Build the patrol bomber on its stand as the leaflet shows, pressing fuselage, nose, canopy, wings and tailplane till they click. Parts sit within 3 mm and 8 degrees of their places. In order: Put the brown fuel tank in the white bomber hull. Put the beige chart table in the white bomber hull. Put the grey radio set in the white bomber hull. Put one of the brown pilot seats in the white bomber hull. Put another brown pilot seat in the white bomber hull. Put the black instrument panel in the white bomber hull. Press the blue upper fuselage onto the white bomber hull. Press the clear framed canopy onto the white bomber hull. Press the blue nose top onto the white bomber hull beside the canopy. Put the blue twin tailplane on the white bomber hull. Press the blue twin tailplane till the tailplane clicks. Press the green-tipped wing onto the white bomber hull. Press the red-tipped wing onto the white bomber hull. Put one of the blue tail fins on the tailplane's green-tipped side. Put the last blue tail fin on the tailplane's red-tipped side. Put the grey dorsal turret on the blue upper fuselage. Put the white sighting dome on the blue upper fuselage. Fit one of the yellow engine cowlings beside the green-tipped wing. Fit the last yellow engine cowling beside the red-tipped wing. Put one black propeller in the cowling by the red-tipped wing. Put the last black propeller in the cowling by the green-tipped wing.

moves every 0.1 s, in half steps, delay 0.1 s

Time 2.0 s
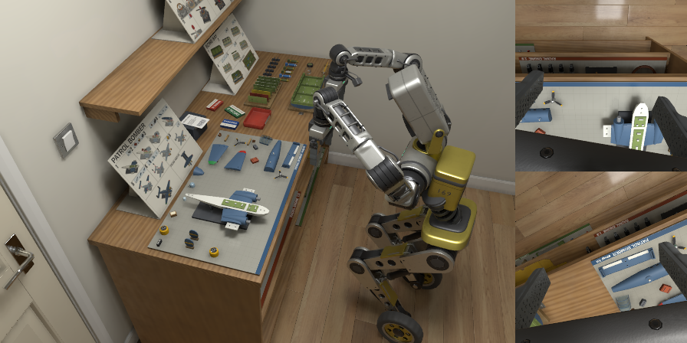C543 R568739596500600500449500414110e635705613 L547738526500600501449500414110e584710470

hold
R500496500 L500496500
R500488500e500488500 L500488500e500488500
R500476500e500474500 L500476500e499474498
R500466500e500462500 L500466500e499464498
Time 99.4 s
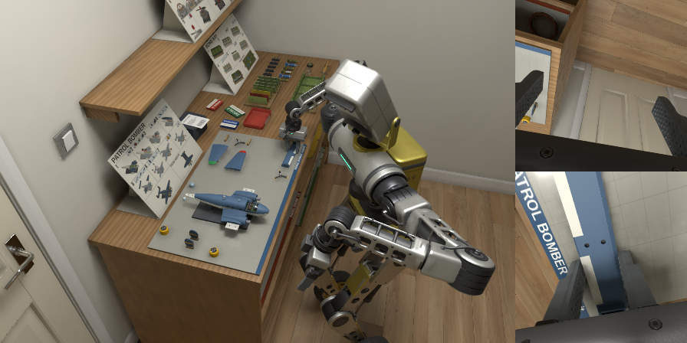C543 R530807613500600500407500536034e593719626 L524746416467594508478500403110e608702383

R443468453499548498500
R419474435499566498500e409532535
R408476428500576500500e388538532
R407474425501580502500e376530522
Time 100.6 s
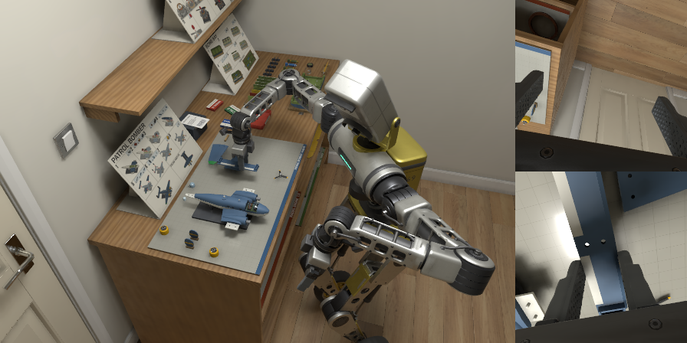C543 R478790571500600500531500595034e526726624 L524746416467594508478500403110e608703383

R407474425501580502500e409486426
R408476424501580502500e417490418
R407478425499580503500e426486413
R404484423499582503500
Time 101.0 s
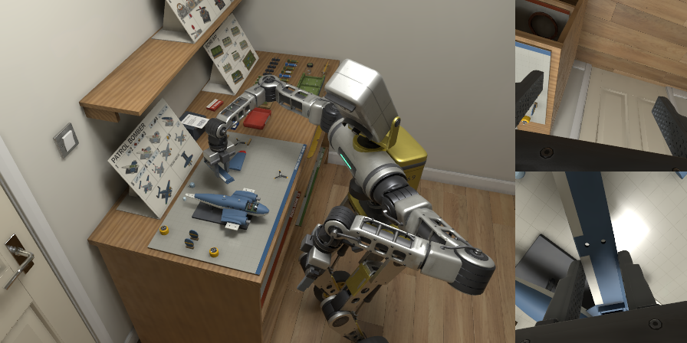C543 R455784553501600500584499554034e506723608 L524746416467594508478500403110e608702383

R404494423501582502500
R408506424500578500500
R413514431501574502500
R429518444501562502500
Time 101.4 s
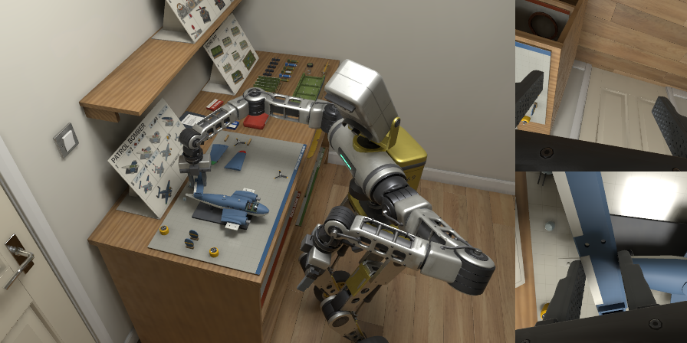C543 R435783536501600500600499498034e492722585 L524746416467594508478500403110e608702383

R451522461501542502500
R473522480499524503500
R488516496
R496510501501502502500
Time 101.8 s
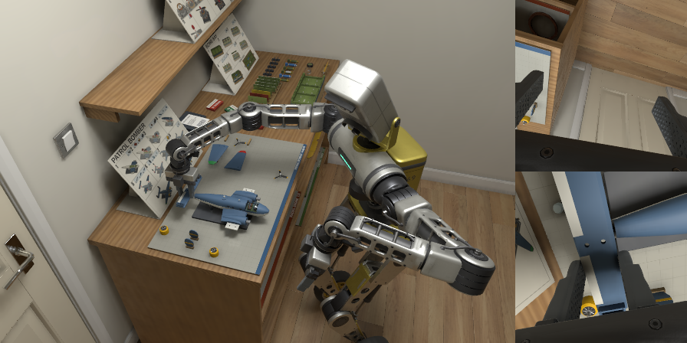C543 R426787529501600500596499471034e487726566 L524746416467594508478500403110e608702383

R501508502
hold
hold
hold
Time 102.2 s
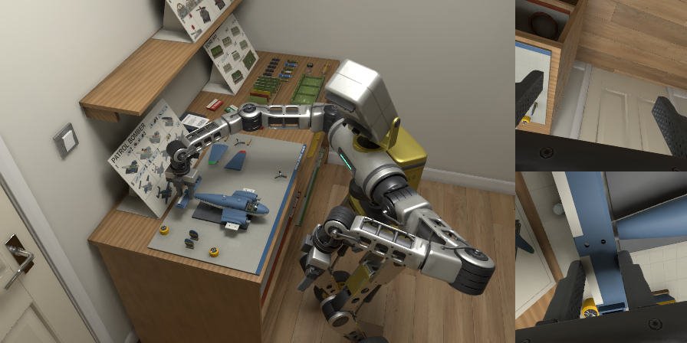C543 R426789529500600500595500470034e487726566 L524746416467594508478500403110e608702383

hold
R502504499
R504510500
R504510500
R502508499
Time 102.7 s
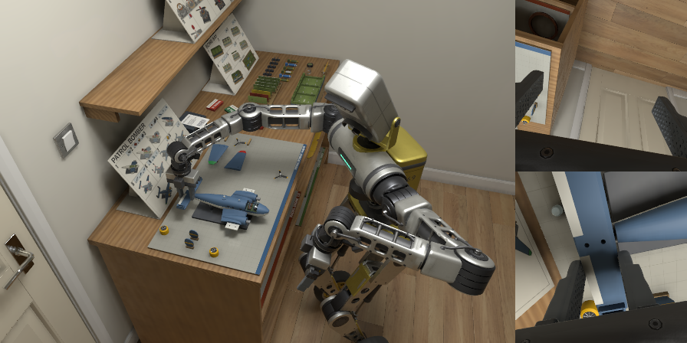C543 R426790529500600500595500470034e487727567 L524746416467594508478500403110e608702383

R500506500
R500508500
R500510500
R500510500
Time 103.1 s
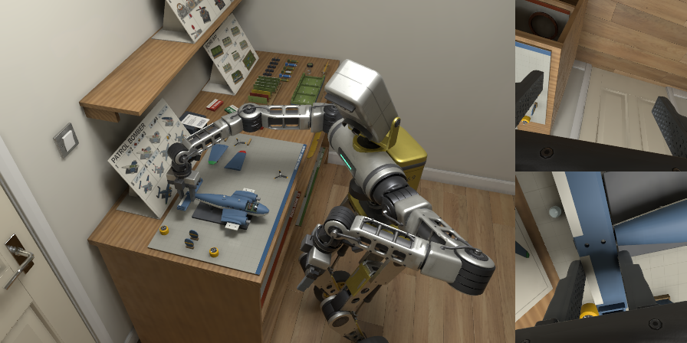C543 R426791529500600500595500470034e487728567 L524746416467594508478500403110e608702383

hold
R500506500
hold
hold
R500500500
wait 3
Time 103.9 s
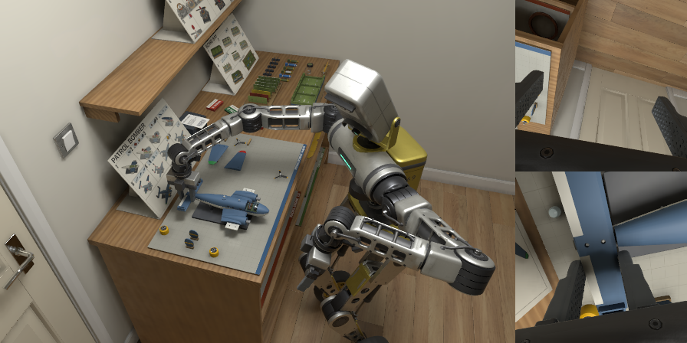C543 R426792529500600500595500470034e487728566 L524746416467594508478500403110e608702383

R500502500500500500510
R500502500500500500509
hold
hold
R500492500
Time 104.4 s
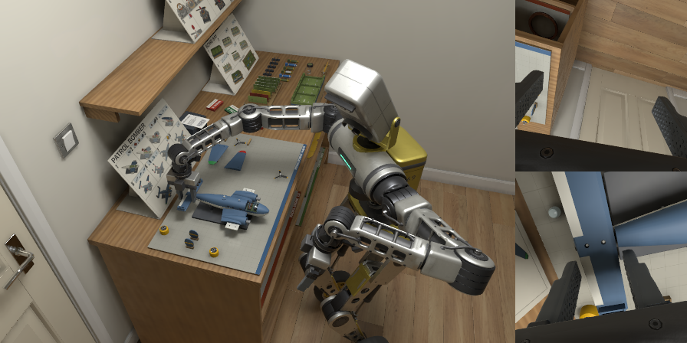C543 R426792529500600500595500470043e487728567 L524746416467594508478500403110e608702383

R500474500
R501466504500500500460
R502478512500500500460
R505496519500500500487
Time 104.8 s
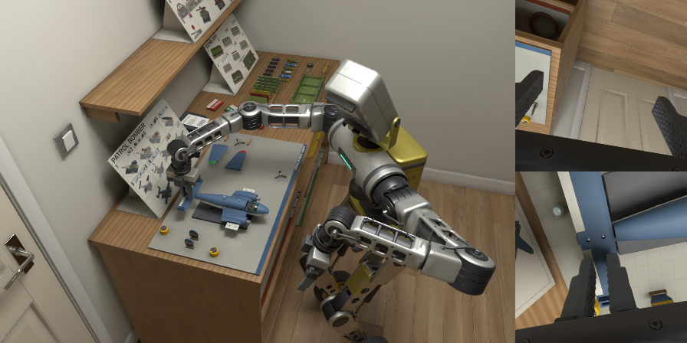C543 R427787529500600500595500470000e487726567 L524746416467594508478500403110e608702383

R508504527
R508508525
R506514515
R501518504
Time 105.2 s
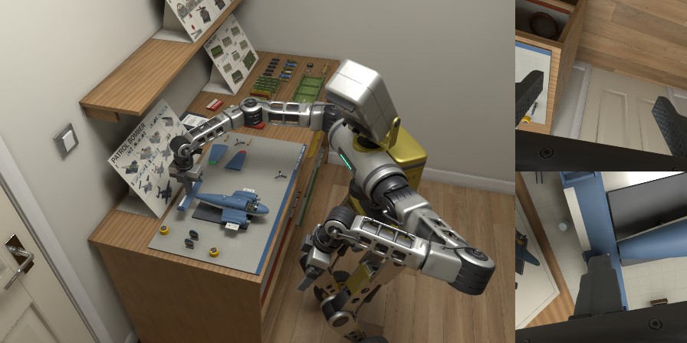C543 R428788534500600500595500470000e488726573 L524746416467594508478500403110e608702383

R500518500
R500518500
R500518500
R500522500
